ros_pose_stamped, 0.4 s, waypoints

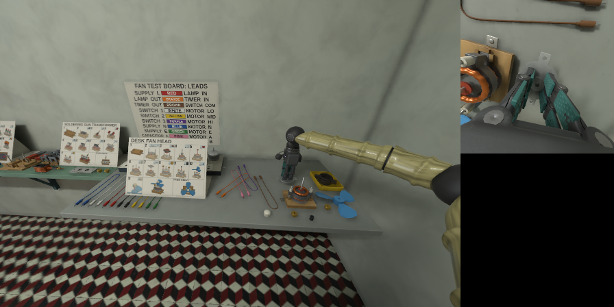R 835 -303 72, 0 0 -100, 100 -5 0, 21. Base. Camera 142 0 559, 89 1 -46, 1 -100 0
pose: {position: {x: 0.8353, y: -0.3028, z: 0.0716}, orientation: {x: 0.725, y: 0.688, z: 0.002, w: 0.001}}
gripper: {position: 0.0207}
base: {forward: 0.0000, left: 0.0000, turn_left: 0.000}

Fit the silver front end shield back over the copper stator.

pose: {position: {x: 0.7940, y: -0.3141, z: 0.1715}, orientation: {x: 0.728, y: 0.685, z: 0.002, w: 0.001}}
gripper: {position: 0.0000}
